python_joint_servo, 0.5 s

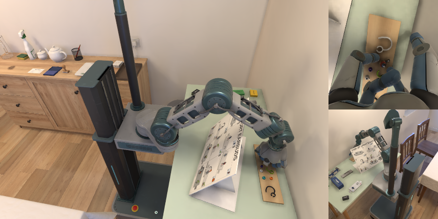R joints 45 -41 39 90 -17 44 43, 649 -78 30, 13 20 -97, 82 -57 0, 33, tips 0 -26 158, 93 0 158, 0 26 157, 24 0 99. Torso joints 577. Base. Camera 319 -704 864, -18 73 -66, 98 20 -5
arm.servo_j([0.790, -0.712, 0.675, 1.563, -0.297, 0.760, 0.744])
arm.gripper.move(0.033)
arm.move_thumb(0.000, -0.026, 0.158)
arm.move_index(0.093, 0.000, 0.158)
arm.move_middle(0.000, 0.026, 0.157)
arm.move_ring(0.024, 0.000, 0.099)
torso.move(0.577)
base.move(0.000, 0.000, 0.000)

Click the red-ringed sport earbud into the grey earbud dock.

arm.servo_j([0.790, -0.713, 0.674, 1.564, -0.295, 0.757, 0.745])
arm.gripper.move(0.015)
arm.move_thumb(0.000, -0.016, 0.158)
arm.move_middle(0.000, 0.018, 0.159)
arm.move_ring(0.023, 0.000, 0.099)
